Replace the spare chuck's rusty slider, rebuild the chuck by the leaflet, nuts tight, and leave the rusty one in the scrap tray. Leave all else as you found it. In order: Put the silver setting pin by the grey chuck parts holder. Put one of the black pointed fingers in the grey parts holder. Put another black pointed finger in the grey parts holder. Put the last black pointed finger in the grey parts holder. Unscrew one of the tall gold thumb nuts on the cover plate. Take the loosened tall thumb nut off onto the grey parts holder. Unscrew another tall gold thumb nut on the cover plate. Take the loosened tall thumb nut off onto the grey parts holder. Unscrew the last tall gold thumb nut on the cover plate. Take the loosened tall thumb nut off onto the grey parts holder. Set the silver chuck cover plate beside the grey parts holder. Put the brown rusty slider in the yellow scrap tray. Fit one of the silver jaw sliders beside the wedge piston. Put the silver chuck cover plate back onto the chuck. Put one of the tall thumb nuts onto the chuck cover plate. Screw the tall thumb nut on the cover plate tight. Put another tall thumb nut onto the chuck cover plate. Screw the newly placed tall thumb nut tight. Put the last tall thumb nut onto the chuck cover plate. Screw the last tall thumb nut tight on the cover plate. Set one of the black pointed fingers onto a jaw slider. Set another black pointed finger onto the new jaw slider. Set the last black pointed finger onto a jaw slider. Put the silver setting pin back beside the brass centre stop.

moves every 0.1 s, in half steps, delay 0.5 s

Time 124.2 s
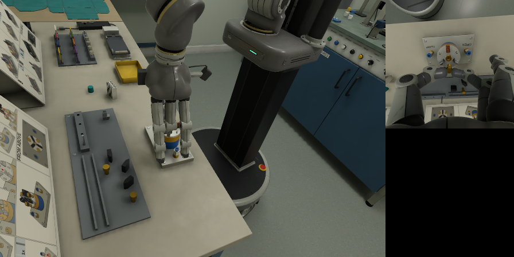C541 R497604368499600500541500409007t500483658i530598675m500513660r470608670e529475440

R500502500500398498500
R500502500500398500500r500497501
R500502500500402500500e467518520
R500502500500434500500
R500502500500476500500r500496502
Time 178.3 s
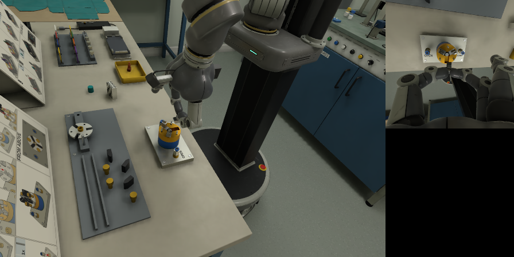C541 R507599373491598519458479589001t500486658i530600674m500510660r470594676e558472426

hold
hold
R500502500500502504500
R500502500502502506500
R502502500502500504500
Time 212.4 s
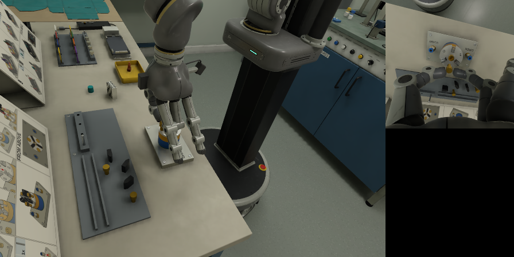C541 R497604368500600500563500423013t500481658i530625657m500517660r470625657e524476443

R500500502500400500500e471516518
R500500500500426500500
R498500500500468500500e485510509
hold
hold
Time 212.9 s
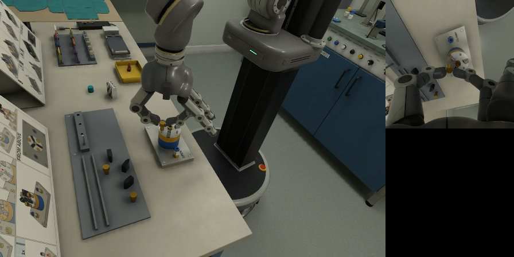C541 R497604368500600500599500514013t500481658i530625657m500517660r470625657e517479448

R500500500500504500500t500501500m500499500
R500500500500510500500t500505500m500495500
R500500500500522500500
R500500500500556500500t500505500m500499500
R502500500500588500500t500500499m500498498
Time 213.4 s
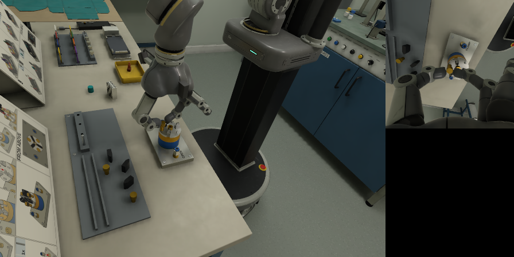C541 R497604368500600500578500563013t500481658i530625657m500517660r470625657e512482451

R502500500500600500500t500501498i500497502m500495497r500496503
R500500500500602500500i500494505m500494497r500493506
R500500500500602500500t500503498i500493506r500493506
R500502498500600500500i500492506r500493506
R500502500500602500500i500492506r500492506
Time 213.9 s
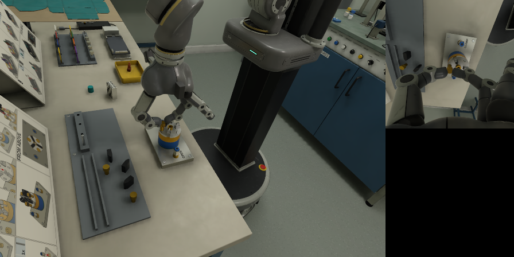C541 R497604368500600500590500543008t500484658i530625657m500515661r470625657e513481450

R500502500500604500500i500493505r500493505
R500502500500606500500i500494504
R500500498500608500500i500495503r500496502
R500500498500608500500
R500502500500606500500
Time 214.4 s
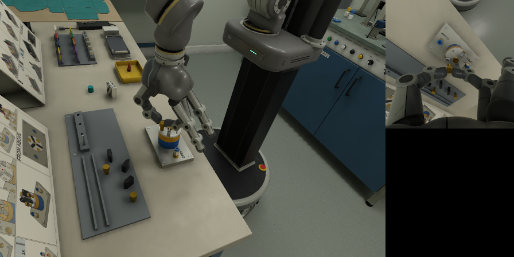C541 R497604368500600500586500449008t500483658i530618663m500514659r470617663e520478445

R500502500500606500500
R500502500500606500500
R500502500500606500500
R500502500500606500500e521498486
R500500500500606500500
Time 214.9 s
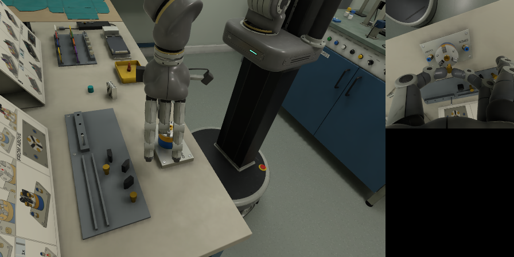C541 R497604368500600500499500400008t500483658i530609669m500514659r470609669e528475441

R500500500500606500500
R500502498500606502500
R500502498502606502500
R500500498500606500500
R500500498500606500500
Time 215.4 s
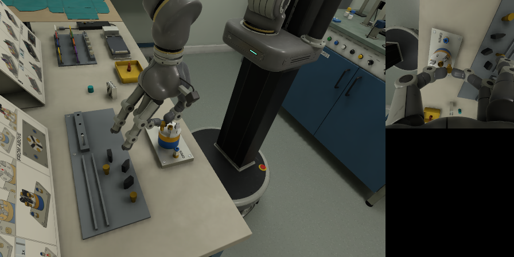C541 R497604368501600500413500450008t500483658i530608669m500514659r470608669e535474436

R500502500500606500500
R500502500500606500500i500498501r500498502
R500502500500606500500t500504498i500496503m500495498r500496503
R500502500502606500500i500494504m500494498r500493504
R500502500502606500500t500505497i500492504r500493504
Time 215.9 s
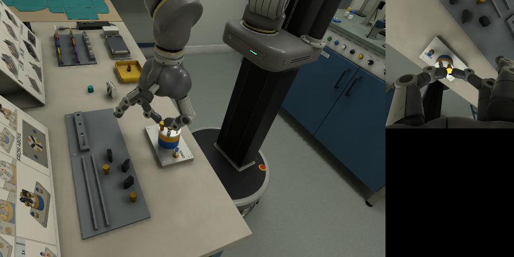C541 R497604369500600500413500550008t500483658i530608669m500514659r470608669e543473431

R500502498500606500500i500494503m500493497r500494503e527508480
R500502498500574500500i500494503r500493503
R500502498502528500500
Ri500496502r500496502
R500502500500498502500
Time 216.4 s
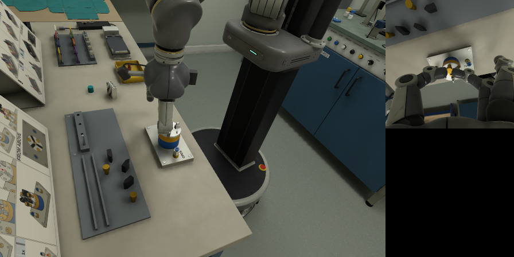C541 R497604369500600500499500600008t500483658i530605671m500514660r470605671e551474426

hold
hold
R500502500500490498500t500504498m500494498r500499500
R500502500500476498500t500502499m500497499
R500502500500442500500t500499500m500501500r500501500
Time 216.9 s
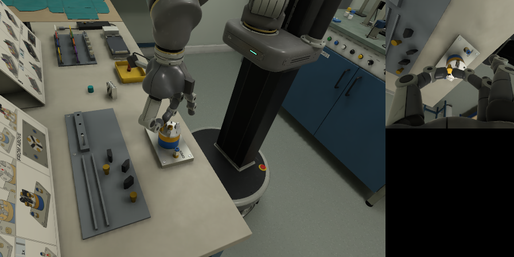C541 R497604369500600500551500586008t500483657i530597675m500514660r470596675e555476422

R498502500500408500500t500498500m500502500r500501500
R498502500500392500500
R498500500500392500500t500498500
R500498500500392500500m500501500
R500498500500392500500i500502499r500502499
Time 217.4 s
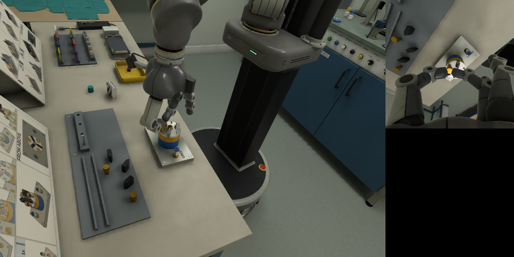C541 R497604369500600500544500590008t500483658i530595676m500514660r470594676e554475423

R498500500500394498500i500515492r500515492
R498500500500394498500i500517491r500519489
R500500498500394500500i500519488r500521486
R500500500500394500500i500514489r500514490
R500500500500394498500i500511491r500510492
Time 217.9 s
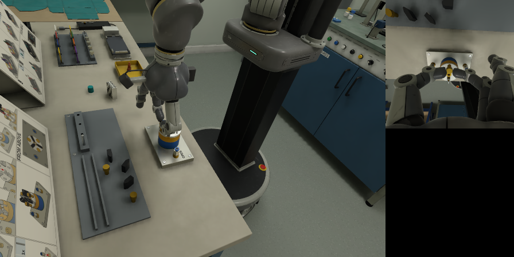C541 R497604369499600500449500586011t500481658i530595676m500516660r470596676e547474428

R500500500500394498500i500508494r500506495e464502523
R500500500500394500500i500505496
R500500500500394500500
R502500500500394498500r500501499
R500500500500394498500
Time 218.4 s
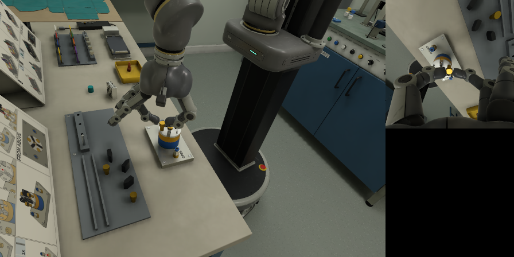C541 R497604368499600500400499500012t500481657i530616664m500516660r470618662e539473433

R500500500500394500500
R502500500500394500500
R502500500500394500500
R500500500500394500500
R500500502500394500500
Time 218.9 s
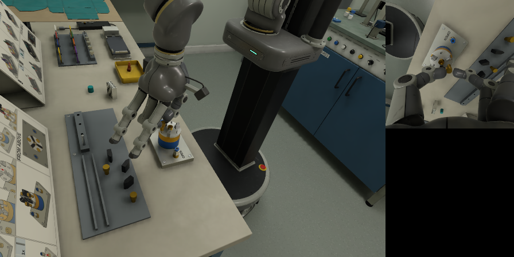C541 R497604368500600500450500414012t500481657i530624657m500516660r470624658e531474439

R500500502500394500500
R500500502500396500500
R500500500500398500500
R500500500500398500500
R500500500500398500500
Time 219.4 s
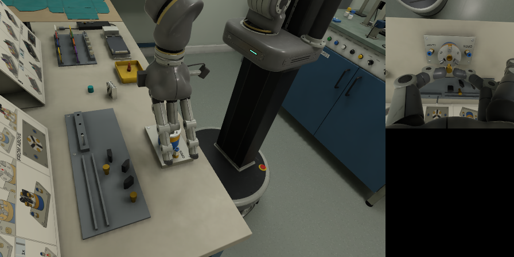C541 R497604368500600500549500413012t500481657i530624657m500516660r470624657e523476443

R500500502500400500500
R500502502500400500500e461524521
R500500500500430500500e461526521
R498500500500474500500
R500500500500496500500
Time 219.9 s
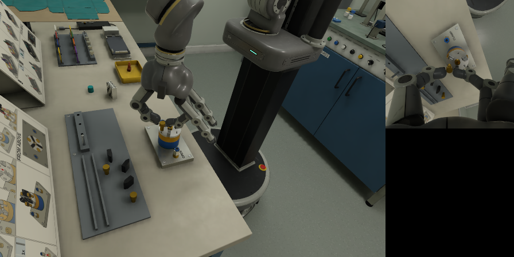C541 R497604368500600500600500496012t500481657i530624657m500516660r470624657e517479448

hold
Rt500501500m500499500
R500500500500508500500t500505500m500495500
R500500498500516500500
R500498498500544500500m500499500
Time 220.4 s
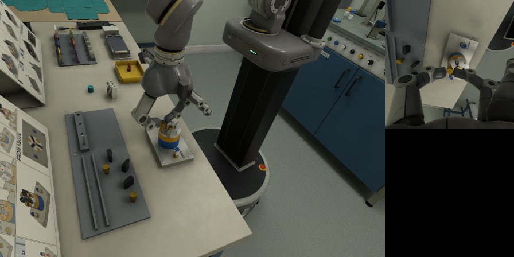C541 R497604369500600500578500563012t500481657i530624657m500516660r470624657e509484452

R500500500500580500500t500500499m500498498e531482482
R500502500500598500500t500501499i500496504m500495497r500495504
R502500500500602500500i500493506r500493506
R500500500500602500500t500502499i500493506r500492506
R500502500500602500500t500503498i500493506m500495498r500492506
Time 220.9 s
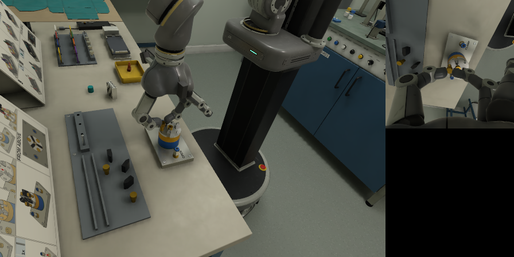C541 R497604368500600500582500558008t500483658i530624657m500515660r470624657e510484452

R500500500500602500500t500504498i500492506m500494498r500492506
R500500500500604500500i500492506m500493497r500492505
R500502500500606500500t500505497r500492505
R500502500500606500500i500494504r500492505
R500502500500606500500r500492505
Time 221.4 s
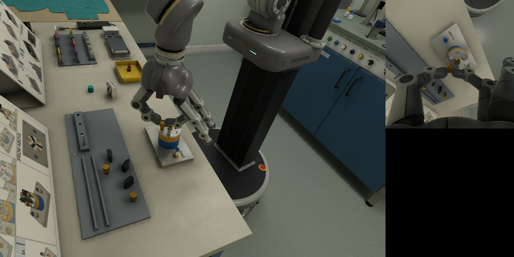C541 R497604368500600500596500472008t500483658i530619662m500514659r470618662e517479447

R500500500500606500500i500496502r500492505
R500500500500606500500i500497502r500492504
R500500498500606500500i500496502
R500500498500606500500
R500500498500608500500r500497501
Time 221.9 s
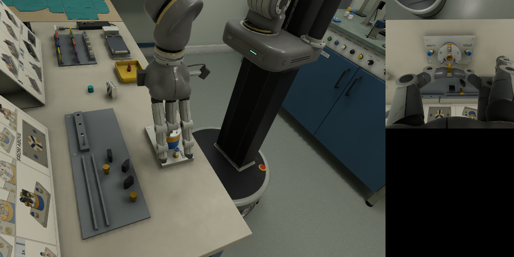C541 R497604368500600500526500404007t500483658i530609669m500514659r470606670e525476443

R500500498500606502500i500497501
R500500498500606502500i500496502
R500500498500606500500
R500500498500606500500i500496502
R500500498500606502500
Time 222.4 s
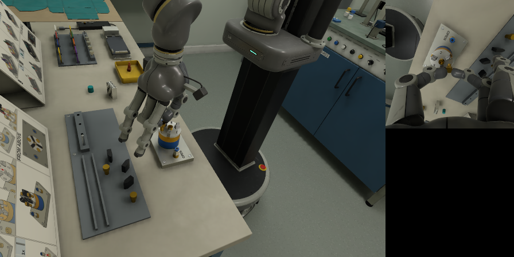C541 R496604368501600500430501429007t500483658i530603673m500513659r470597675e532474438

R500500498500606502500
R500500498500606500500
R500500498500606500500
R498500498500608502500i500498500
R498500498500608502500
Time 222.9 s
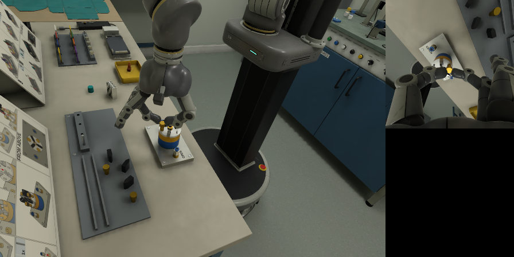C541 R497604369501600500403501525007t500483658i530598675m500513659r470594676e540473433

R498500498500606500500
R498500498500606500500e524508478
R498500498502586500500
R498500498502542500500
hold
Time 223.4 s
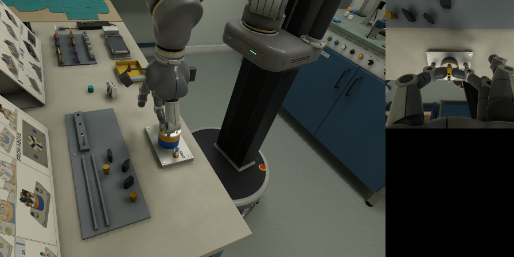C541 R497604369500600500473500596007t500483658i530596676m500514660r470594676e549474428

R498500500
hold
R498500500500494500500t500503498m500496498
R498500500500486500500t500501500m500499500
R498500500500464500500t500499500m500501500
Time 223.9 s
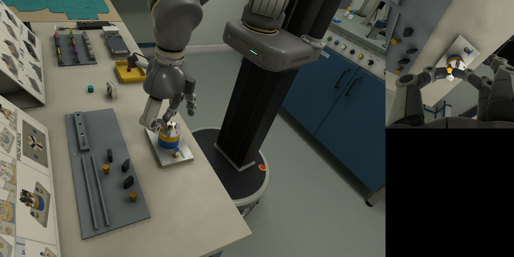C541 R497604368500600500551500586007t500483658i530594676m500514660r470594676e555475423

R498502500500428500500t500497500m500502500
R496502500500402500500m500502500
R498500500500394500500t500498500
R500500500498392498500i500502499m500501500r500502499
R500500502500392498500i500514493r500514493
